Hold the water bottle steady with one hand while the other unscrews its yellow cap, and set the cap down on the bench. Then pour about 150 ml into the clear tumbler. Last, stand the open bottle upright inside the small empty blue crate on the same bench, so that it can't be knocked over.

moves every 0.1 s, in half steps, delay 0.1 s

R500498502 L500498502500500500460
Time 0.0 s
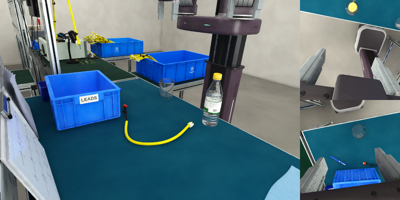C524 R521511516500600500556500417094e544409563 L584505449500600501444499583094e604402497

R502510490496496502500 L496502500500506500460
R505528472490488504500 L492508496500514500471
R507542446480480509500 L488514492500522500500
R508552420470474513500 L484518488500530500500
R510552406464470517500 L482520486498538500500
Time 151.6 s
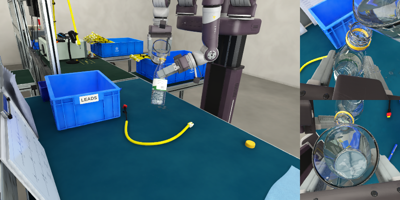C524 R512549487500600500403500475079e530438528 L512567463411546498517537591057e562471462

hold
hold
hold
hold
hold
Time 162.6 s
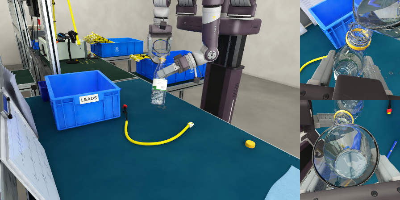C524 R512548487499600506403500475079e530439527 L512567463411546498517537591057e562471462

hold
hold
hold
hold
hold
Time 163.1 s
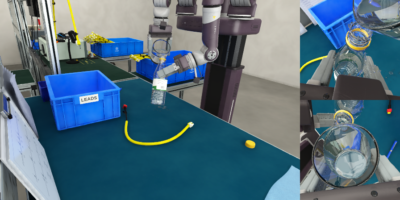C524 R512548487499600506403500475079e530439527 L512567463411546498517537591057e562471462

hold
hold
hold
hold
hold
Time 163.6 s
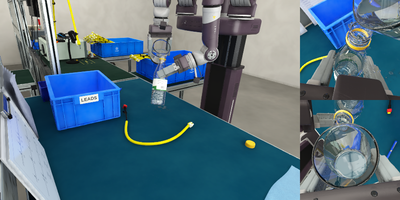C524 R512548487499600506403500475079e530439527 L512567463411546498517537591057e562471462

R500494502
hold
R502494504500500502500
R502496504
R502496502500500500500
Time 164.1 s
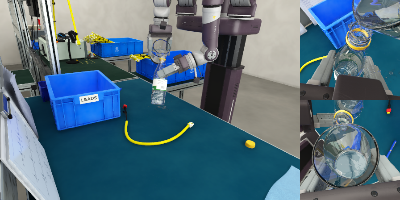C524 R512548487498600506403500475079e531439527 L512567463411546498517537591057e562471462

hold
R500494504
hold
hold
hold
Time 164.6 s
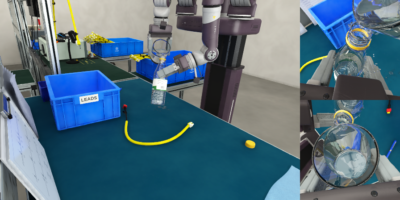C524 R511548487499600506403500475079e531439527 L512567463411546498517537591057e562471462

hold
hold
R500496502502500500500
hold
R502496504
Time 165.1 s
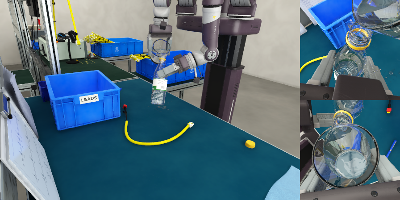C524 R511548487499600507403500475079e531440526 L512567463411546498517537591057e562471462

hold
hold
hold
hold
hold
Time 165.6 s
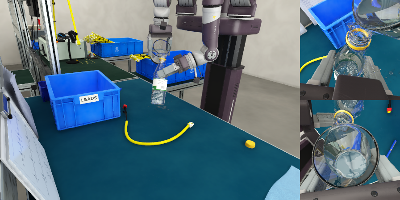C524 R512548487499600507403500475079e531440526 L512567463411546498517537591057e562471462

hold
hold
hold
hold
hold
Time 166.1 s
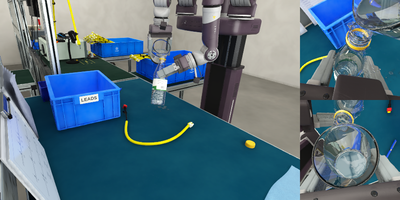C524 R512548487499600507403500475079e531440526 L512567463411546498517537591057e562471462

hold
hold
hold
hold
hold
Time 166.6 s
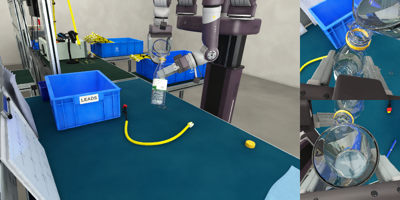C524 R512548487499600507403500475079e531440526 L512567463411546498517537591057e562471462

hold
hold
hold
hold
hold
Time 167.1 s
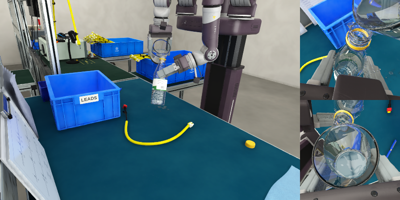C524 R512548487499600507403500475079e531440526 L512567463411546498517537591057e562471462

hold
hold
hold
hold
hold
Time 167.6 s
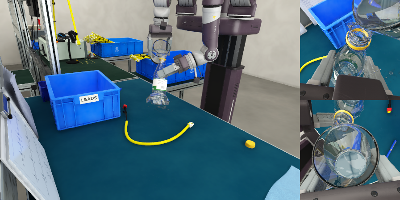C524 R512548487499600507403500475079e531440526 L512567463411546498517537591057e562471462

hold
hold
hold
hold
hold
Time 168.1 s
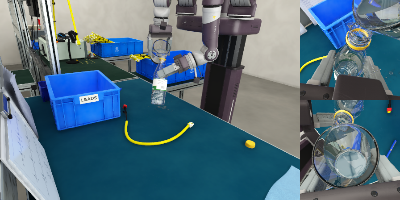C524 R512548487499600507403500475079e531440526 L512567463411546498517537591057e562471462

hold
hold
hold
hold
hold
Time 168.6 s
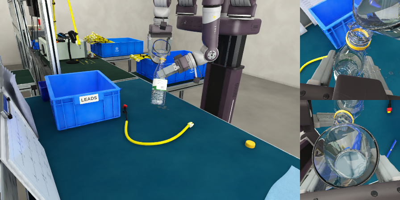C524 R512548487499600507403500475079e531440526 L512567463411546498517537591057e562471462

hold
hold
hold
hold
hold
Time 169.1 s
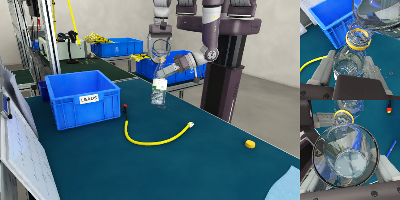C524 R512548487499600507403500475079e531440526 L512567463411546498517537591057e562471462

hold
hold
hold
hold
hold
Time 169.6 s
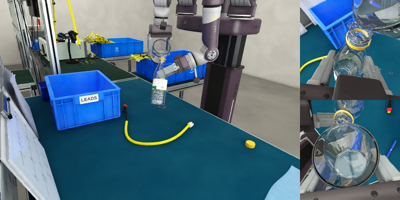C524 R512548487499600507403500475079e531440526 L512567463411546498517537591057e562471462

hold
hold
hold
hold
hold
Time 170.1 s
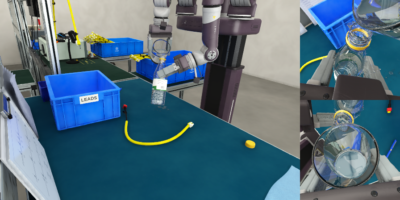C524 R512548487499600507403500475079e531440526 L512567463411546498517537591057e562471462

hold
hold
hold
hold
hold
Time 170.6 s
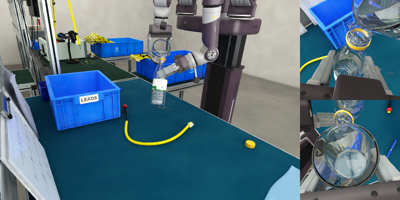C524 R512548487499600507403500475079e531440526 L512567463411546498517537591057e562471462

hold
hold
hold
hold
hold
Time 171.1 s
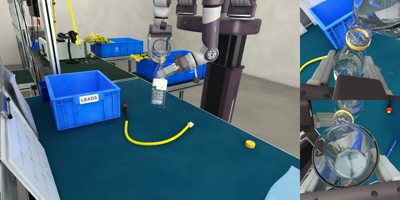C524 R512548487499600507403500475079e531440526 L512567463411546498517537591057e562471462

hold
hold
hold
R500494502
hold
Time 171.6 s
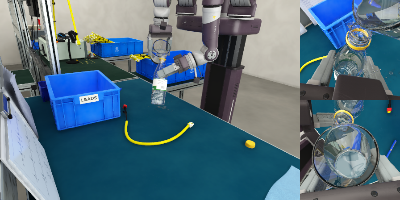C524 R512548487499600507403500475079e531440526 L512567463411546498517537591057e562471462

R500494502
hold
R500494502502500502500
hold
hold
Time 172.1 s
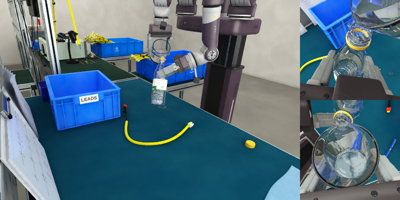C524 R511548487498600508403500476079e531440526 L512567463411546498517537591057e562471462

hold
hold
hold
hold
hold
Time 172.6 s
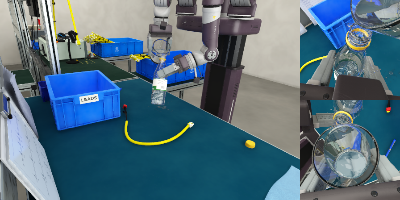C524 R511548487498600508403500476079e531440526 L512567463411546498517537591057e562471462

hold
hold
hold
hold
hold
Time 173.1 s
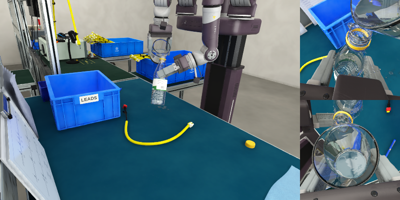C524 R511548487498600508403500475079e531440526 L512567463411546498517537591057e562471462

hold
hold
hold
hold
hold
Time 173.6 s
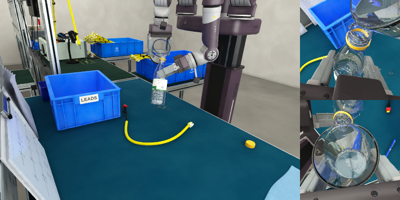C524 R511548487498600508403500475079e531440526 L512567463411546498517537591057e562471462

hold
hold
hold
hold
hold
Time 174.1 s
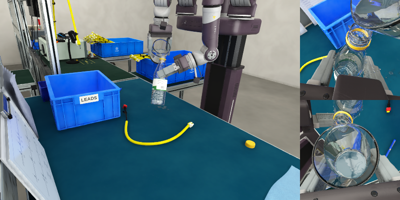C524 R511548487498600508403500475079e531440526 L512567463411546498517537591057e562471462

hold
hold
hold
R500496504502500500500
hold
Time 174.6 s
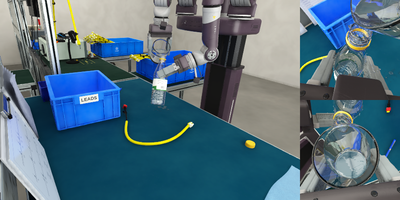C524 R511548487498600508403500476079e531440526 L512567463411546498517537591057e562471462

R502494504
R502494504
hold
hold
hold
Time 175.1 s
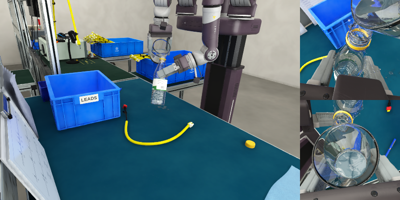C524 R511547487498600509403500475079e531440526 L512567463411546498517537591057e562471462

hold
hold
hold
hold
hold
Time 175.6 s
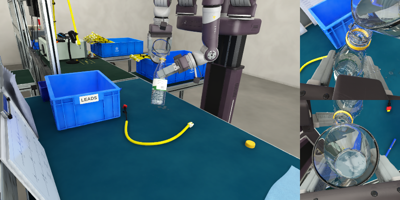C524 R511547487498600509403500476079e531440526 L512567463411546498517537591057e562471462

hold
hold
hold
hold
hold
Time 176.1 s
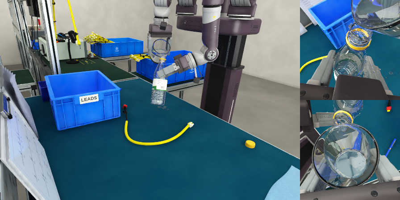C524 R511547487498600509403500475079e531440526 L512567463411546498517537591057e562471462

hold
hold
hold
hold
hold
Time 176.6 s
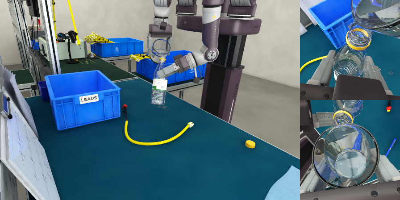C524 R511547487498600509403500475079e531440526 L512567463411546498517537591057e562471462

hold
hold
hold
hold
hold
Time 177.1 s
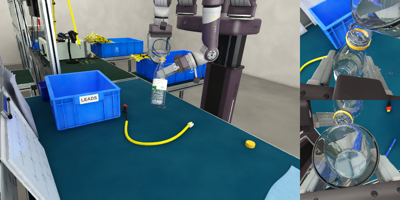C524 R511547487498600509403500475079e531440526 L512567463411546498517537591057e562471462

R500494504502500500500
hold
hold
R502496502
hold
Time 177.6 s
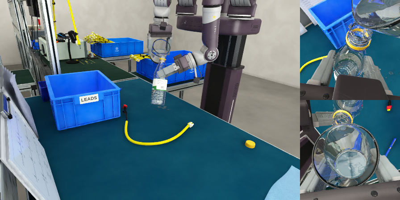C524 R511547487498599510403500476079e531441526 L512567463411546498517537591057e562471462

hold
hold
hold
hold
hold
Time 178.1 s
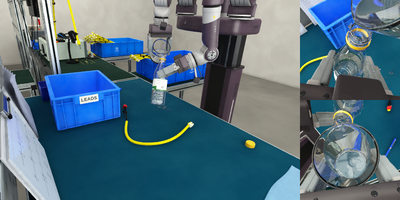C524 R511547487498599510403500475079e531441526 L512567463411546498517537591057e562471462

hold
hold
hold
hold
hold
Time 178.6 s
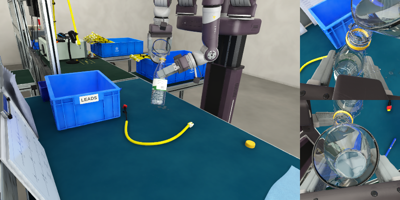C524 R511547487498599510403500476079e531441526 L512567463411546498517537591057e562471462

hold
hold
hold
hold
hold
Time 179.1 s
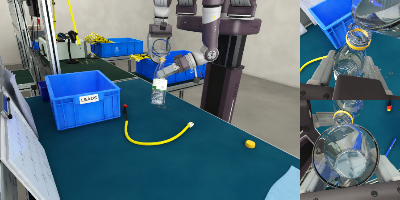C524 R511547487498599510403500476079e531441526 L512567463411546498517537591057e562471462

hold
hold
R500494504500500502500
hold
hold
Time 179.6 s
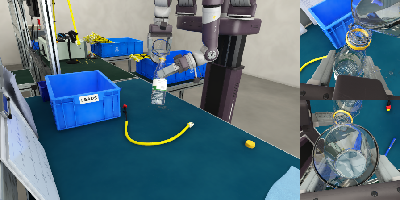C524 R511547487497599510403500475079e531440526 L512567463411546498517537591057e562471462

hold
hold
hold
hold
hold
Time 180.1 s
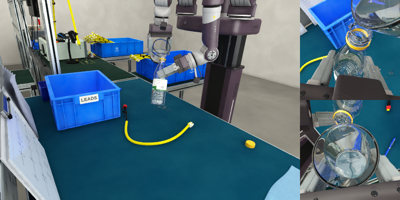C524 R511547487497599510403500475079e531440526 L512567463411546498517537591057e562471462

hold
hold
hold
hold
hold
